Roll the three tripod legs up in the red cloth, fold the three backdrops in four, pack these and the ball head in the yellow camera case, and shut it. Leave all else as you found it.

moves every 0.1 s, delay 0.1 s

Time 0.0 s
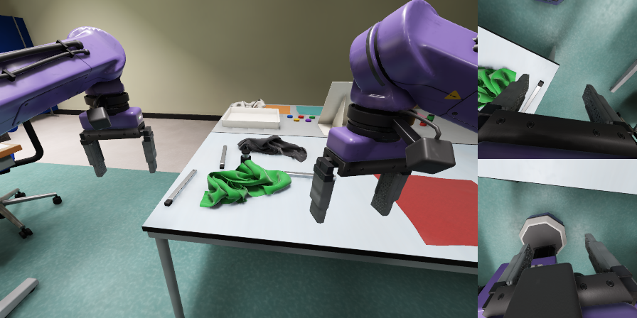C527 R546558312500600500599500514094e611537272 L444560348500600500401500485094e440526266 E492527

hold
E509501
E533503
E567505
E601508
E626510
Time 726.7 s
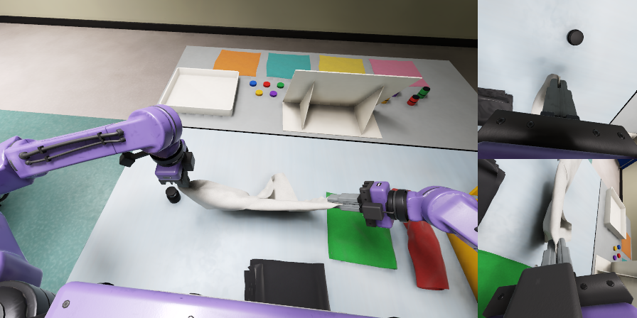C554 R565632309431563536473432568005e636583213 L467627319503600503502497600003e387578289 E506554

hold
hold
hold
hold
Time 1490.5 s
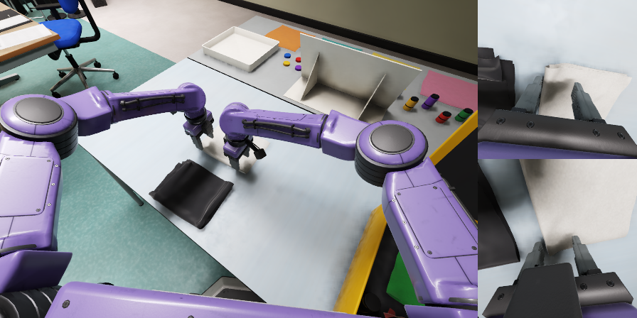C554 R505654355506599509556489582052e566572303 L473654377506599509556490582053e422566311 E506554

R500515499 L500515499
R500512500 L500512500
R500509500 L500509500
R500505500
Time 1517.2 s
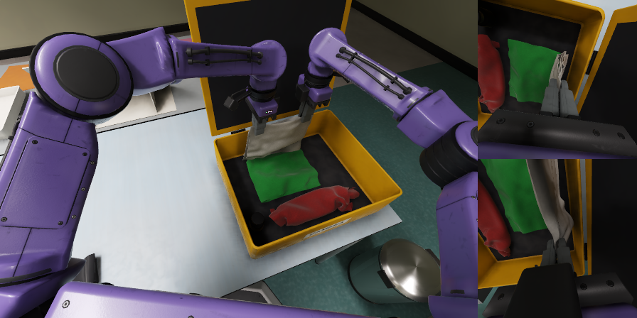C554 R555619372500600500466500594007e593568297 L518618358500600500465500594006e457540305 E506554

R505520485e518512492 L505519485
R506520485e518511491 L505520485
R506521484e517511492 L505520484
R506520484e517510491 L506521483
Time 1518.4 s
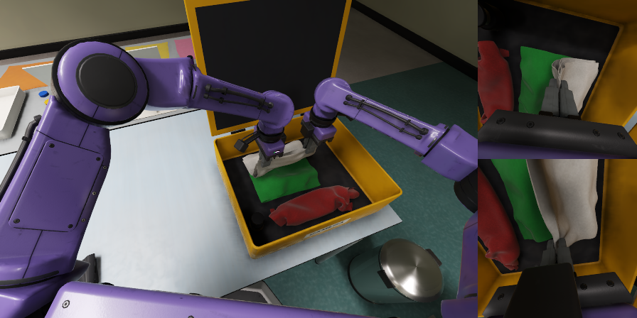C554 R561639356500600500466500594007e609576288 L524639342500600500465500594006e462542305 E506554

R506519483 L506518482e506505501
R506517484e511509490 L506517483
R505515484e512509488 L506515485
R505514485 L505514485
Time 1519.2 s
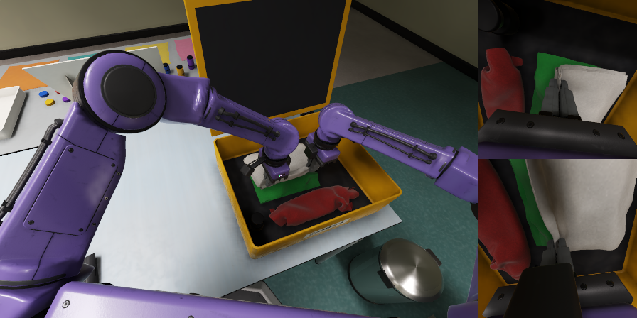C554 R565650346500600500466500594007e617580281 L528650332500600500465500594006e467544305 E506554

R502506492 L502506493
R502504495 L502504495
L501502497
hold
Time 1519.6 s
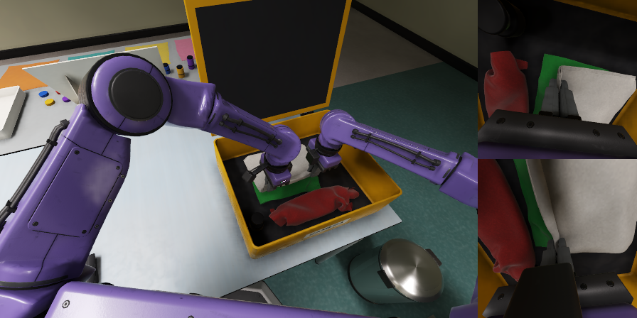C554 R566653343500600500466500594007e618581280 L529652329500600500465500594006e468545304 E506554

hold
hold
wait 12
R500500499500500500505 L500500499500501500503
R500500498500500500511 L500500498500501500512
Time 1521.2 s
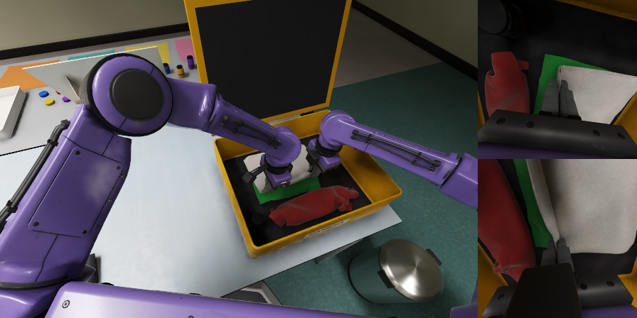C554 R566653343500600500466500594007e618581279 L529653329500600500465500594006e468545304 E506554

R501500497 L501500497
R501500496501500500510 L501500497500500500510
R501500496 L501500497
R501500496500500500510 L501500496500500500510
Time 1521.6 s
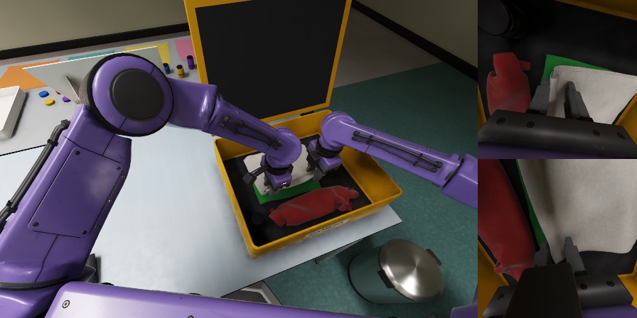C554 R566653342500600500466500594028e619581279 L529653328500600500466500594028e469545304 E506554

R501500497 L501500496
R501499497500500500508 L501500496500500500508
R501499497 L501499497
R501500497 L501499497
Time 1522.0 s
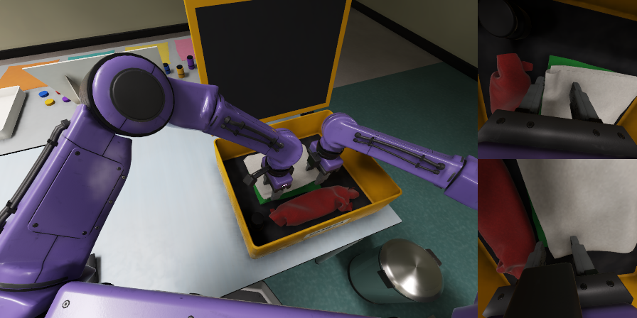C554 R567653341500600500466500594046e620581278 L530653327500600500466500594046e469544303 E506554

R501500498
L501500499
hold
hold
hold
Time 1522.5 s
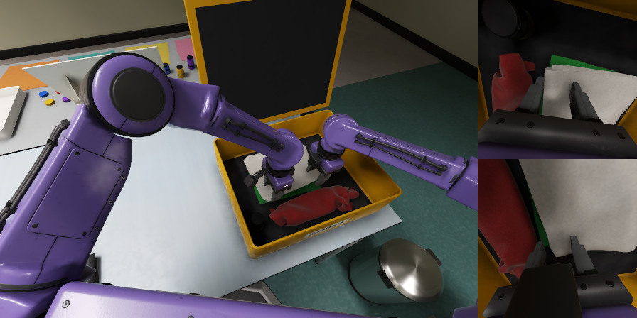C554 R567653340500600500466500594046e620581277 L530652326500600500466500594046e469544303 E506554

R500498499 L500498499
R500496498 L500496498
R501492496 L501492497
R501487495499500500503 L501488496500499500503
R502482495 L501482495
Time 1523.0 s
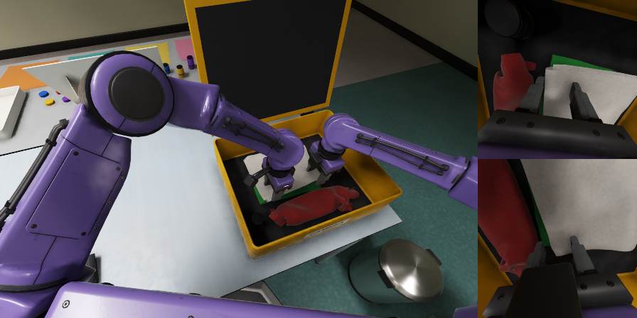C554 R567652339500600500466500594046e621580277 L530652326500600500466500594046e469543303 E506554

R502477496e504493496 L500478494
R501474497499501500500 L499473495500501500500
R498470498500503500500 L497470497500503500500
R492464499500508500500 L492464497500508500500
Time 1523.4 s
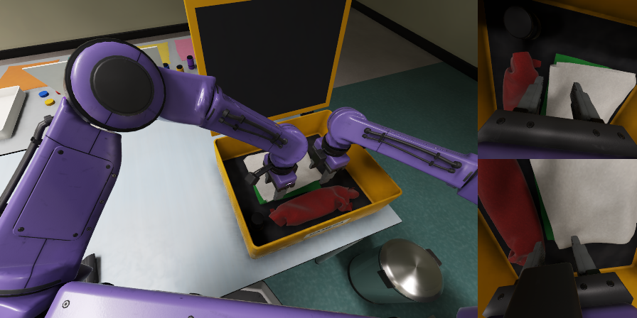C554 R567645338499600499466500594049e622578276 L530645324500600500465500594049e468539301 E506554

R484459498500512499503 L486459497500513500503
R475456497500515499500e490478511 L478457497500516500500e464479496
R468458495500516499500e487477513 L473458497500517500500
R465467493500517500500e485480514 L470467497499517501500
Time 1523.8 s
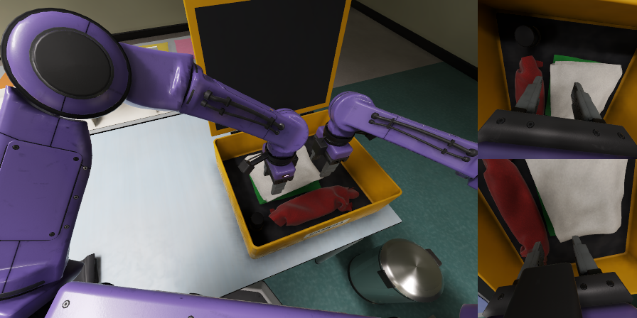C554 R563633338500600500477500597052e621571277 L527633323501600501476499597052e460531299 E506554

R465476491500517500500e486483513 L469477498499518501500
R466485487500518500500 L468486499499518501500
R466490484500518500500 L466491501500518500500
R464494480499518500500 L463494503500518500500
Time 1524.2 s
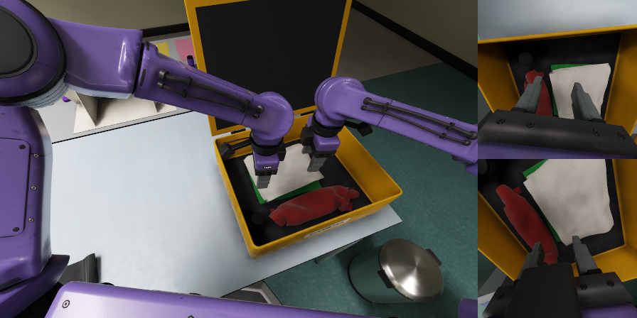C554 R552624335500600500496500600052e617565281 L517623322500600500496500600052e448527298 E506554

R463494478500518500500 L460495504500518500500
R461495475500518500500e484488511 L457496506500519501500
R460496472500518500500 L455497507500519501500
R459497469500518500500 L454497509500518501500e453510496
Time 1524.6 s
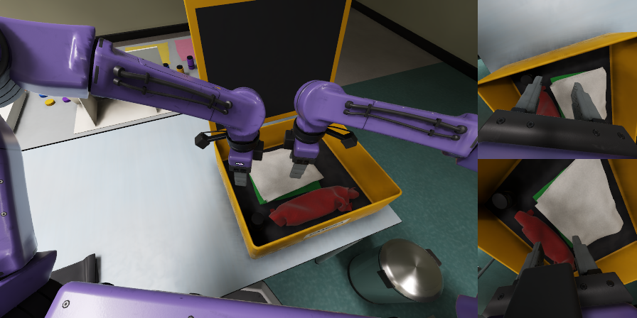C554 R541622328501600500517500599052e612561285 L505622324501600500517500599052e435527298 E506554

R459497467500518500500 L452498510500518501500
R461498467500517500500 L453499510500516500500
R464498468500515501500 L456500510500515500500
R472499475500512501500e481491508 L466499508500511500500
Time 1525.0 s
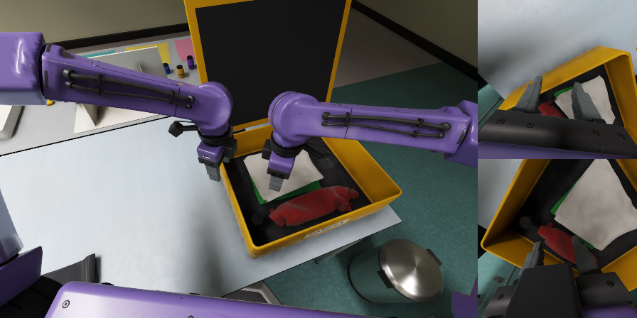C554 R527621318501600500536500593052e605555288 L489621327500600500536500593052e419531296 E506554

R481500481499508501500 L477499505500508501500
R490500490 L488500503
R496500495
hold
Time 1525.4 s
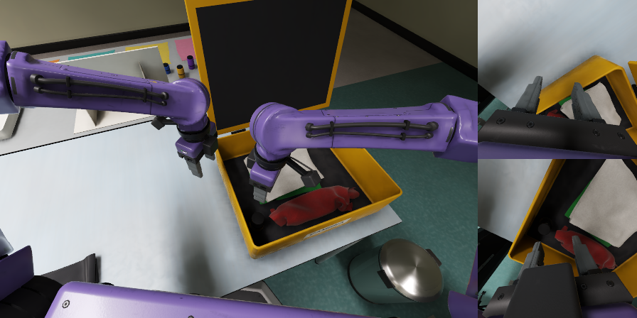C554 R520621311500600500546500589052e600553291 L480621329501600500546499589052e411533293 E506554

R500500500500500500500
hold
R500500500
B500500501
B500500507
B500500515
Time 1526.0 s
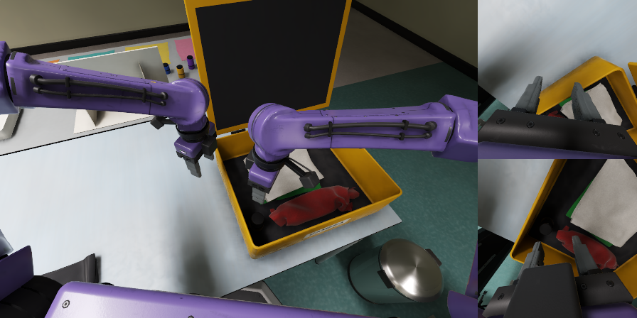C554 R519621311500600499547500588052e600552291 L480621329500600500547500589052e411533293 E506554

B500500524
R498500500 L498500500 B500500532
B500500540
B500500548
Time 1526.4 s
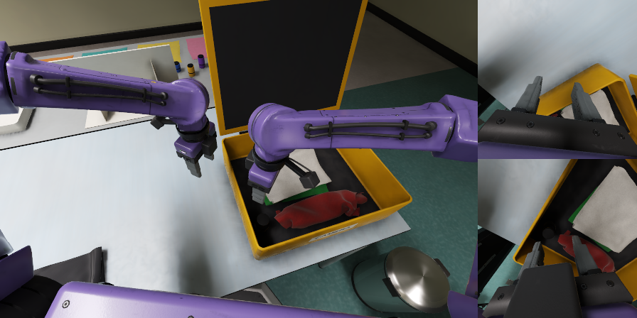C554 R519621311500600499547501588052e598552292 L480621329500600500547500589052e410533292 E506554

B500500555
L499499499 B500500561
B500500566
B500500572
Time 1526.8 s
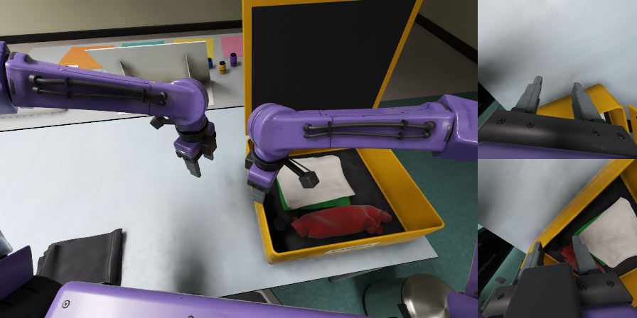C554 R519621311500600499547501588052e599552291 L479621329500600500547500589052e411533293 E506554

B500500577
B500500581
R499500500 L499500500 B500500584
B500500586
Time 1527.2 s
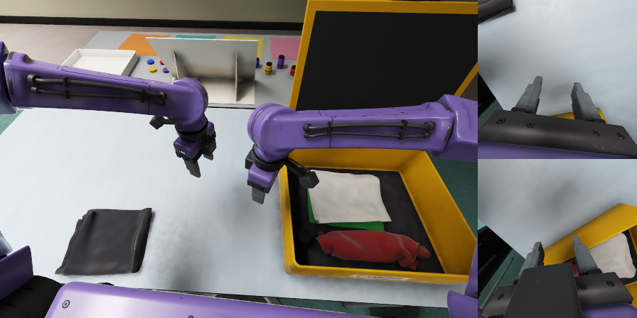C554 R519621311500600499547501588052e599552291 L479621329500600500547500589052e411533293 E506554

B500500588
B500500589
B500500589
B500500588
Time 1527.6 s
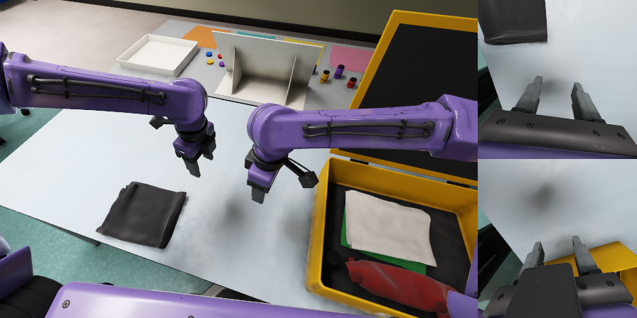C554 R519621311500600499547501588052e599552291 L479621329500600500547500589052e410533293 E506554

B500500587
B500500585
B500500582
B500500577
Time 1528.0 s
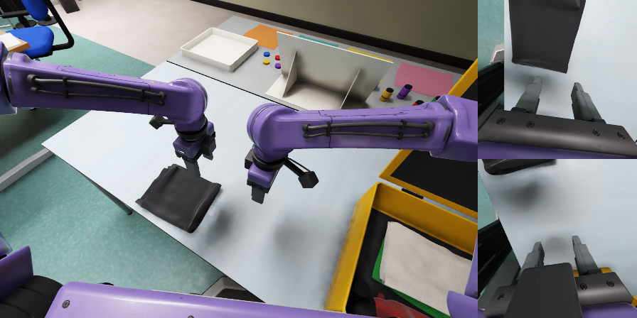C554 R519621311500600499547501588052e599552291 L479621329500600500547500589052e410533293 E506554

B500500573
B500500567
B500500562
L501500500 B500500555
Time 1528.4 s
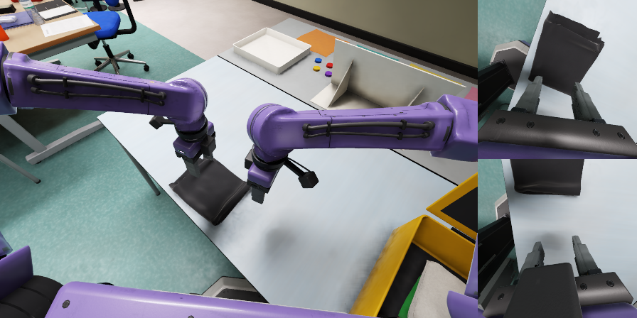C554 R519621311500600499547501588052e597552293 L479621329500600500547500589052e409533291 E506554

B500500549
R501499500 B500500541
B500500533
L501500500 B500500525
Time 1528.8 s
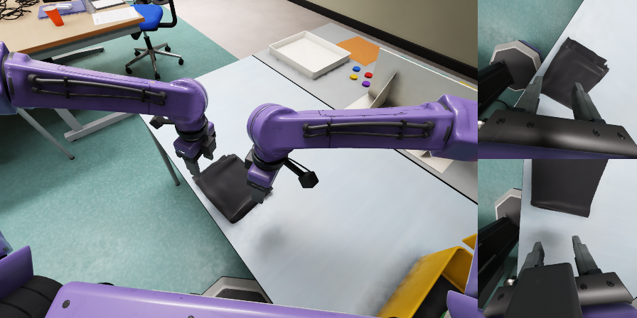C554 R519621311500600499547500588052e598552292 L479621329500600500547500589052e410533292 E506554

R501500499 B500500517
L502500500
hold
R501500500
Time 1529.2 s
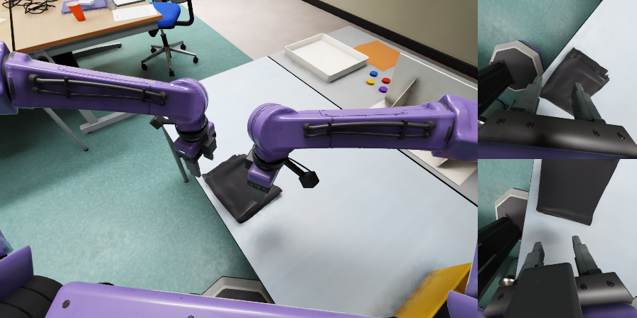C554 R519621310500600499547500588052e599552291 L479621329500600500547500589052e411533293 E506554

hold
hold
R500500500
hold
hold
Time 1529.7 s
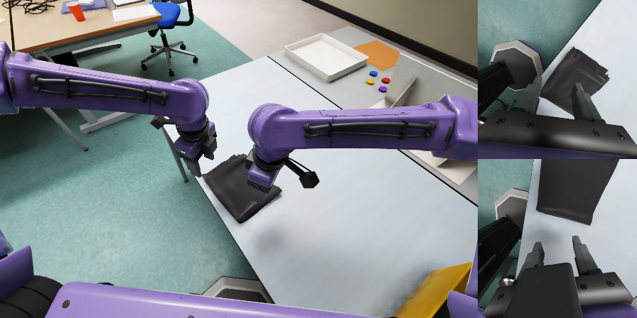C554 R519621311500600499547500588052e599552291 L480621329500600500547500589052e411533293 E506554

R499503500500501500500 L500502501500501500500
R496506500501503500500 L500506503501503500500
R492513500501506499500 L500513506501506499500
R489519501502508498500 L500519510502508498500
R486526501502511498500 L500526513502511498500
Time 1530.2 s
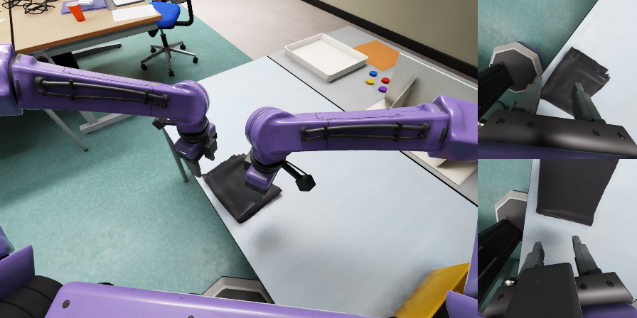C554 R518623311501600500550500587052e598553291 L480623330500600501550499587052e411534294 E506554

R483530501503513498500e479507512 L500530515502513498500
R482532501503514498500e475510513 L500533516503515498500
R482533502504515498500e473511513 L500533516503515497500
R482533501504515498500e472511512 L500533516503515497500
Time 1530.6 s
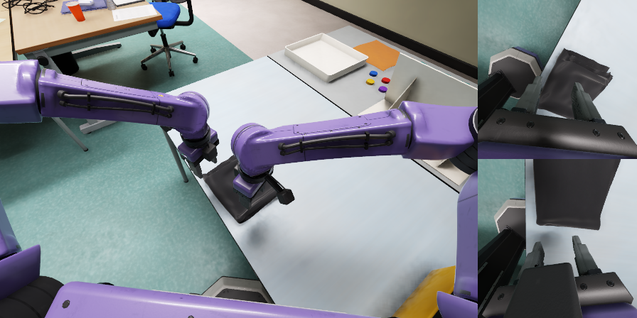C554 R512633311504600502562496578052e591554295 L480633335503600503562496578052e411540298 E506554

R482533502504515498500 L500533516503514497500
R482531501503513498500 L500531515503514498500
R485527501503512499500 L500527514503512498500
R488520501502509499500 L500520510502509498500
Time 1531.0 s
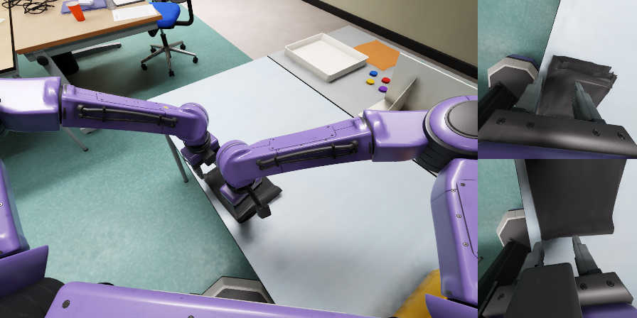C554 R507643312507600505574491567052e582557299 L480643340506600505574492567052e411547302 E506554

R492514500502506500500 L500514507502506499500
R496507500501503500500
L500503502501502500500
R500501500500501500500
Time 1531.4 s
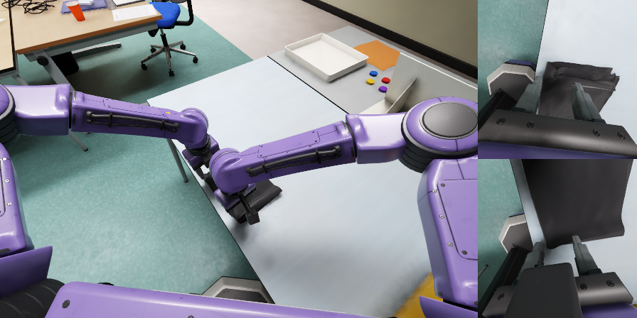C554 R504648312508599506578490562052e576559300 L480648343508599506578490562052e412551304 E506554

L500500500
hold
hold
R500502499 L501502499
R500505499 L501505498e500505502
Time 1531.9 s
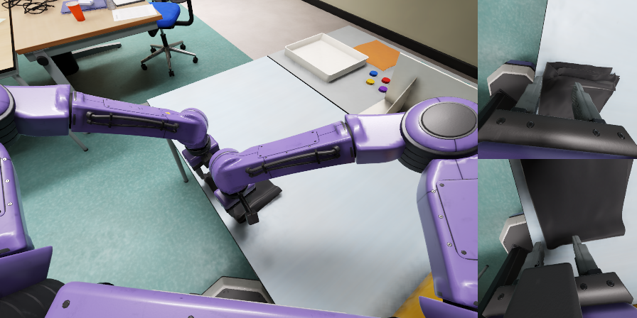C554 R504648312508599506578490561052e576559300 L480648343508599506578490561052e412551304 E506554

R499512499e499509502 L502512497
R498517500e497514503 L502516496
R498520500 L503519496
R498520500 L502520496500499499500
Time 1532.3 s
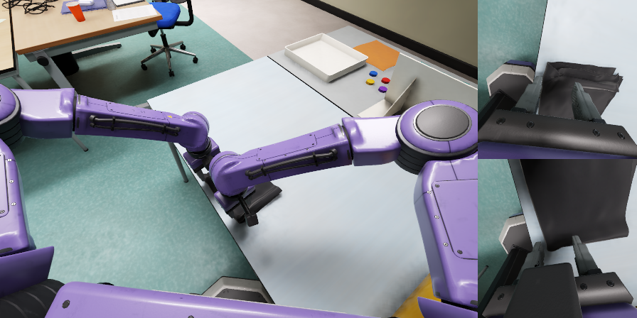C554 R504651312508599506578490561052e575561301 L480651342508599506578490561052e412553305 E506554

R499518499 L502519497
R500516499 L501517497
R500513500 L501513498
R500510500 L501509499
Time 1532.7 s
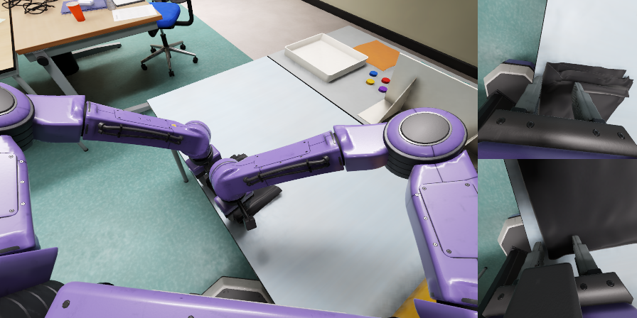C554 R503657311508599506578490561052e573565302 L481657341509599506578489562052e413556306 E506554

R500506500 L500506500
R500503500
hold
R500501500 L500500500
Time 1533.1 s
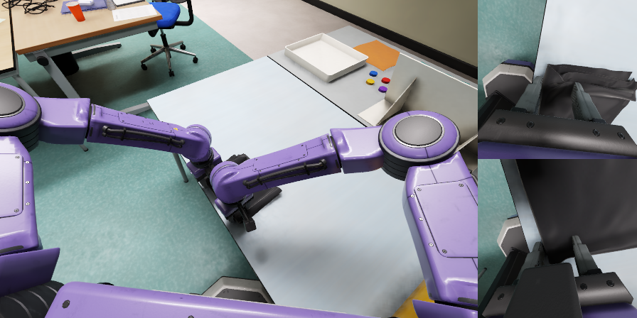C554 R503660312508599506578490561052e573567302 L481660341509599506578489562052e414557307 E506554

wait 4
R500501500 L500501500
R500502500 L500502500
R501503500 L501503500
R501504500 L501504500
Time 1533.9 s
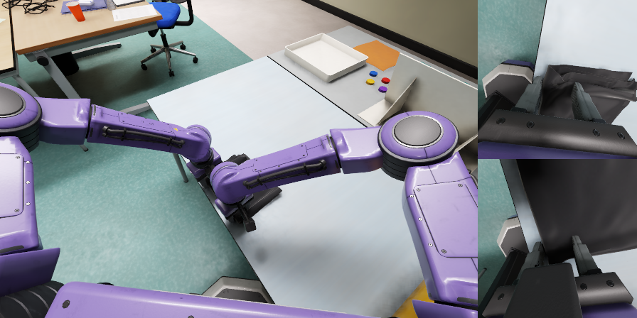C554 R503661312508599506578490561052e573567302 L481660341509599506578489562052e414557307 E506554

R501504500 L501504500
R501504500500500500494 L500504500500500500493
hold
L500503501
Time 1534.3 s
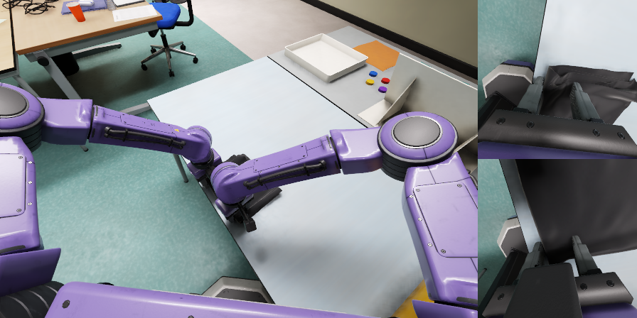C554 R503661312508600506578490561050e573567302 L481661341509599507578489562045e415558308 E506554

hold
hold
L500502501
hold
L500503501
hold
hold
R500503500
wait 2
L500502501
hold
L500503501
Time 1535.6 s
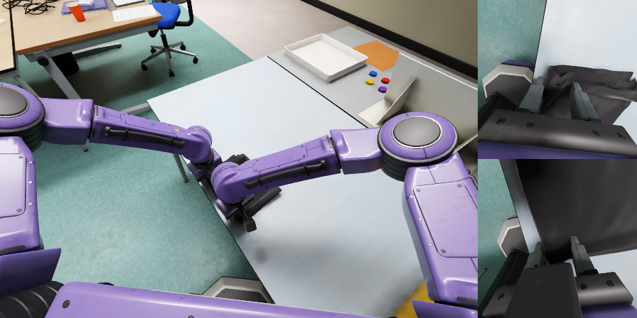C554 R503661312507600506578490561046e573567302 L481661341508599506578490562045e415558308 E506554

hold
hold
hold
hold
hold
hold
hold
R501504501
hold
R500503501
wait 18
R501504501
hold
R500503500
hold
hold
hold
R501504501500500499494 L500503501500500500494
hold
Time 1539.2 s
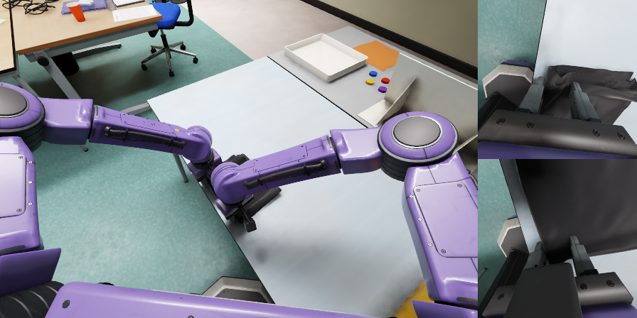C554 R503661312508600506578490561045e573567302 L481661341508599506578490562045e415558308 E506554

R501503501
R500503501501500500497
hold
hold
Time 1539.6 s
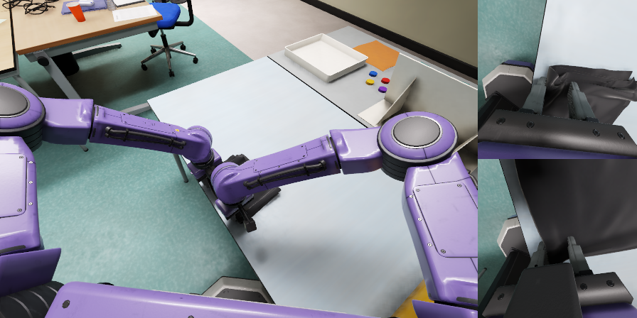C554 R503661312508599506578490561036e573567302 L481661341508599507578490562039e415558308 E506554

hold
R500503501500500499500
hold
R500503501500500499503
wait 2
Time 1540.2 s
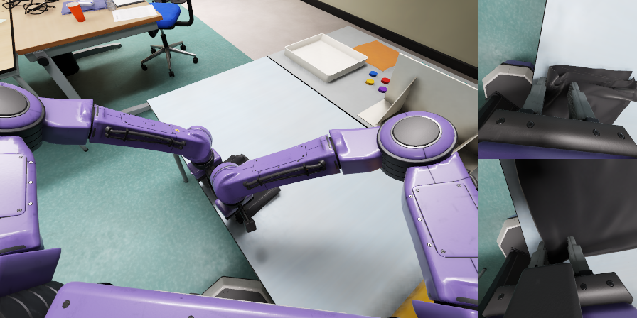C554 R503661312508599506578489561038e573567302 L481661341508599507578490562039e415558308 E506554

hold
L501503501
hold
hold
R499503500500500500494 L500503501500500499493
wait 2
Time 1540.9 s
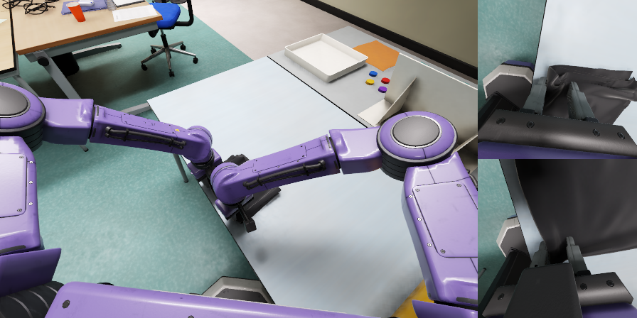C554 R503661312508599507578489561033e573567302 L481661341508599507578489562033e415558308 E506554

L500503500
R500503501500500500494 L500503500499500500494
hold
R500502501500500500497 L499504500499500501497
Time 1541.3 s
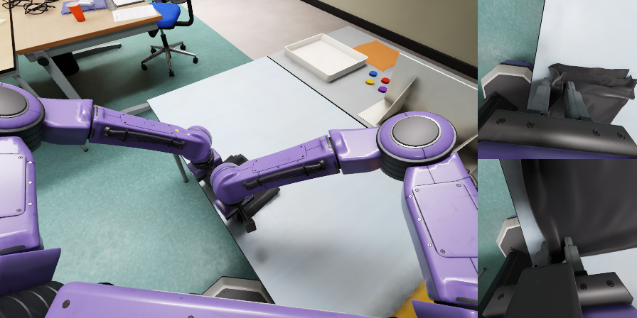C554 R503661312508599506578490561027e572567302 L481661341509599507578489562027e415558308 E506554

hold
R501503501500500500496 L499504500500500500495
hold
R501503501500500500497 L499503500499500500500
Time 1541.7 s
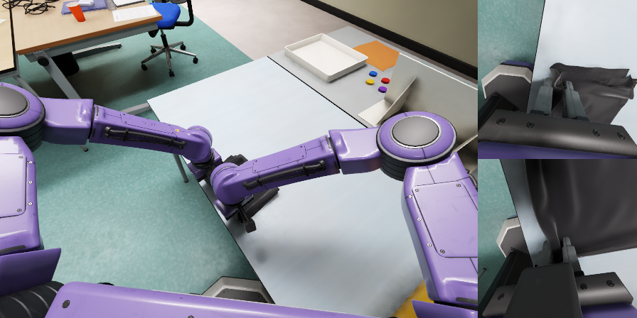C554 R503661312508599507578490562021e572567303 L481661341509599507578489562021e415558308 E506554

hold
R501503501500500500494 L499504500499500501492
L500504500
R501503501500500500494 L500504501499500500494
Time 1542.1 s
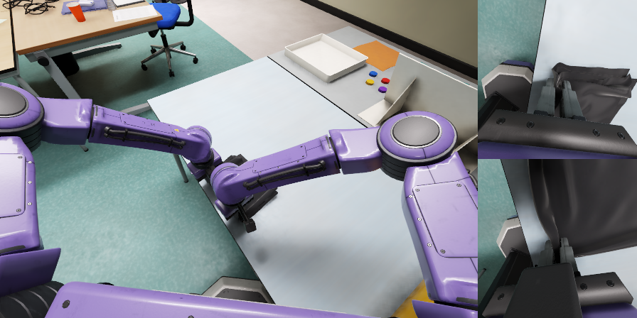C554 R503661312508599507578490562014e573567303 L481661341509599507578489562015e415558308 E506554

L500504500499500500500
R502504502499500500494 L500504501499500500494
R502504501499500500494 L500504501499500500494
R502504502499500500495 L499506501
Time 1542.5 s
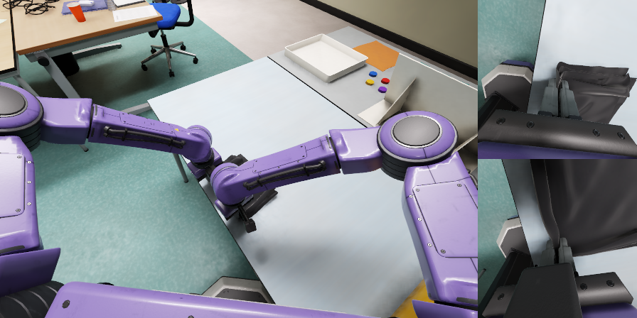C554 R503661312508599507578490562011e573567303 L481660341509599507578489562007e415557308 E506554

R501504501500500499495 L499505501
R501503501500500499495 L499504501
hold
hold
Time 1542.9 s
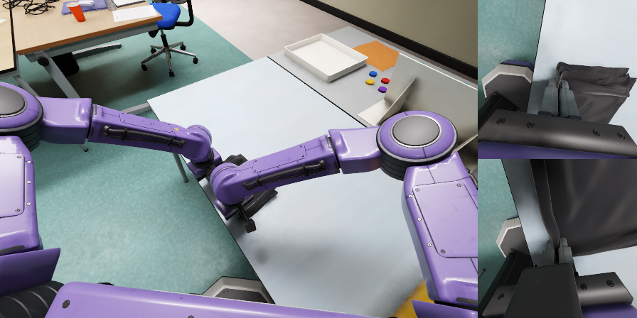C554 R503661312508599507578489562010e572567303 L481660341509599507578489562007e415557308 E506554

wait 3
L499504500
R502502501 L499502500
R502499501 L500499501
R502495502 L500496501
R502490502 L501492501
R502485502 L501487500500500500490
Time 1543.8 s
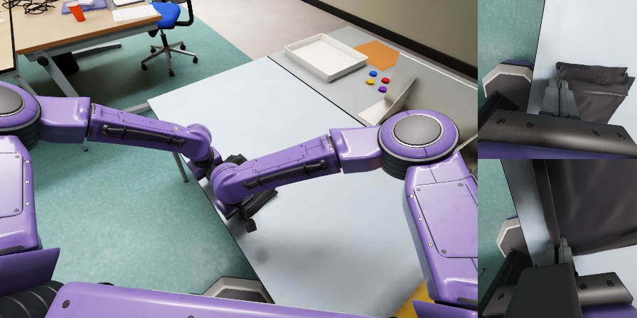C554 R503660312508599507578489562010e573566302 L481659341509599507578489562006e414557307 E506554

R503481501 L502482501
R504478501499500501500e510488497 L503478502500500501500
R505475502e514487496 L505475503499499501500
R506472504499499501500e516489496 L507472504499499502500
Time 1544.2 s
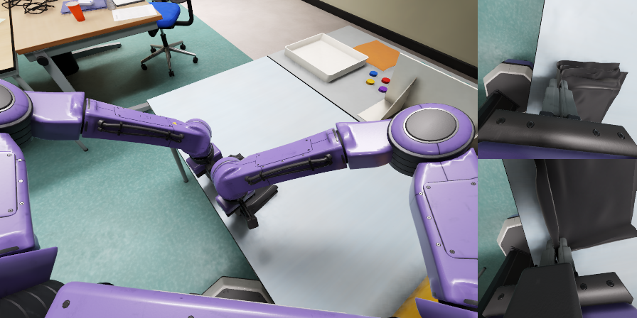C554 R504655312508599507578489562010e574562301 L482654341509599506578489562005e414554306 E506554

R508468505499499501500e517485494 L509468504499499502500
R510465506498499501500e519484493 L510465504499499502500
R512463506498498502500 L511463504498499502500
R513462506 L511461505498498502500
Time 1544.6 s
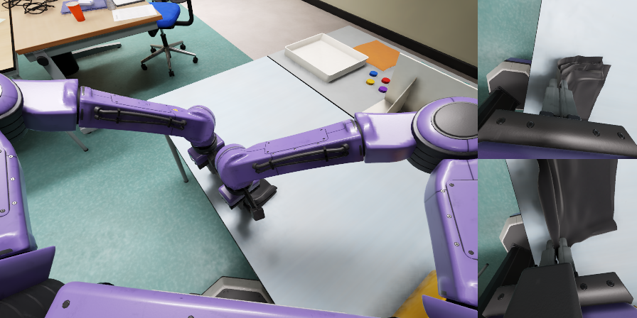C554 R507645313506600506578492562010e580558299 L484644342507600505577491563005e416549305 E506554

R514461507499498502500 L511461505498497502500e508484496
R514462507498497501500 L511461505499496502500e508485496
R515461507498494501500 L510461503498494502500
R517461508498492501500e521489488 L511461502498493502500
